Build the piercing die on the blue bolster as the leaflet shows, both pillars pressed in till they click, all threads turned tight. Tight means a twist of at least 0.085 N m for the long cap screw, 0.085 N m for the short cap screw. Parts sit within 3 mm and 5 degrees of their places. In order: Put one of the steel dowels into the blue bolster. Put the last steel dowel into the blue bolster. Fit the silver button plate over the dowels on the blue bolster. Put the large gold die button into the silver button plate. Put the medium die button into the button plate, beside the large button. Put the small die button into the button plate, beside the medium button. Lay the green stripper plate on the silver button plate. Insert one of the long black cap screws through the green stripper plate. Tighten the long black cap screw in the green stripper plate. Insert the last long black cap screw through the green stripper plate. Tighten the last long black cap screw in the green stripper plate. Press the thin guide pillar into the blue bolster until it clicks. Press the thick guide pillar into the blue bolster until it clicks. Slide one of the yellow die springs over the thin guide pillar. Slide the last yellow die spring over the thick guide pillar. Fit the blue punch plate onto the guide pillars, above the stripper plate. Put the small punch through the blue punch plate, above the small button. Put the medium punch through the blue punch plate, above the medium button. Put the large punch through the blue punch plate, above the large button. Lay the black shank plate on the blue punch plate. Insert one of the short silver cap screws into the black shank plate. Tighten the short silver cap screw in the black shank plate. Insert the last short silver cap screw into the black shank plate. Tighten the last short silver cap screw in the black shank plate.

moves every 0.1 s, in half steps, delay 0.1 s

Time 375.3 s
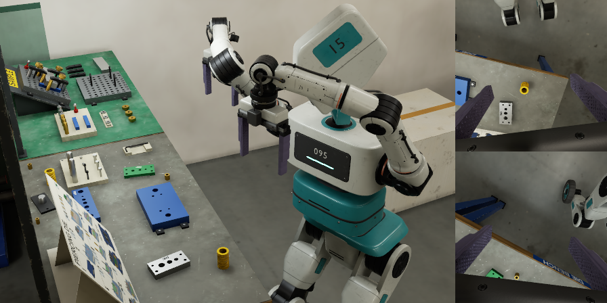C530 R489725730500600500570500428128e495662655 L519705585500600500570500428128e588658565

hold
B500500498
B500500493
B500500486
B500500478
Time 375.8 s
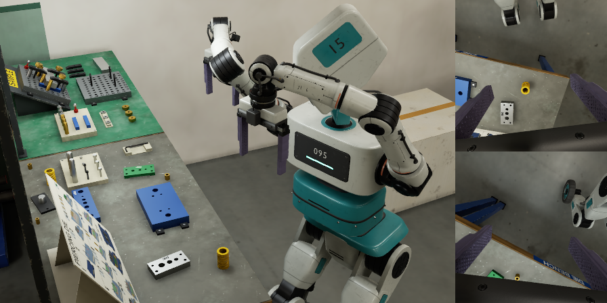C530 R490725731500600500569500427128e495662656 L518705586500600500569500427128e587658565

R501500502 B500500471
B500500464
B500500458
L498500501 B500500452
